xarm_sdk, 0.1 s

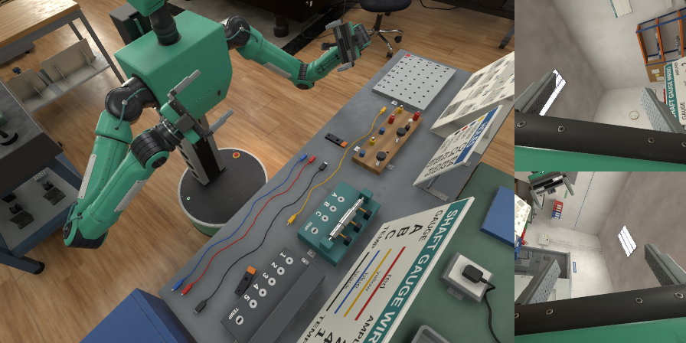R 418 -120 1275, 22 93 30, -56 -13 82, 110. L 521 260 1229, 16 -91 39, 58 -23 -78, 110. Base. Camera 903 -407 1726, -45 34 -82, 73 67 -11
right.set_servo_cartesian([417.6, -120.4, 1275.3, 69.6, 29.6, 156.1])
right.set_gripper_position(850)
left.set_servo_cartesian([521.1, 260.1, 1228.9, -63.7, 29.3, -156.6])
left.set_gripper_position(850)
base.move(0.0, 0.0, 0.0)

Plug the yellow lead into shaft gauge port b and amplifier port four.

right.set_servo_cartesian([437.0, -96.2, 1262.9, 63.0, 22.9, 153.2])
right.set_gripper_position(541)
left.set_servo_cartesian([533.4, 261.0, 1230.6, -57.8, 21.8, -152.0])
left.set_gripper_position(541)
